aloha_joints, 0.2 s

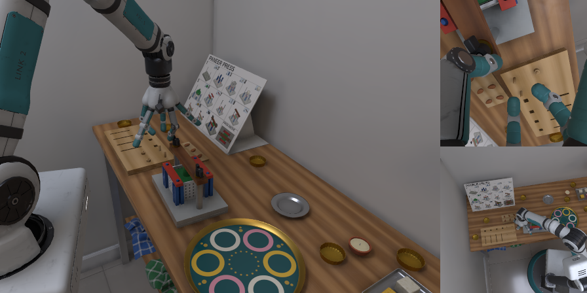R joints -56 24 102 0 54 -62, 357 440 979, 0 0 -100, -47 88 0, 50, tips 0 -35 147, 113 -37 129, 19 26 146, -19 26 146, -109 -35 133. Torso joints 665. Base. Camera 282 -432 1416, 25 84 -49, 96 -27 3
[-0.974, 0.422, 1.780, -0.001, 0.940, -1.090, 0.32, 0.000, -0.035, 0.147, 0.113, -0.037, 0.129, 0.019, 0.026, 0.146, -0.019, 0.026, 0.146, -0.109, -0.035, 0.133, 0.665, 0.000, 0.000, 0.000]

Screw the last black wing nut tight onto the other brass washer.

[-0.941, 0.453, 1.730, 0.005, 0.953, -1.174, 0.31, 0.000, -0.032, 0.147, 0.113, -0.037, 0.129, 0.019, 0.026, 0.146, -0.019, 0.026, 0.146, -0.112, -0.036, 0.130, 0.665, 0.000, 0.000, 0.000]
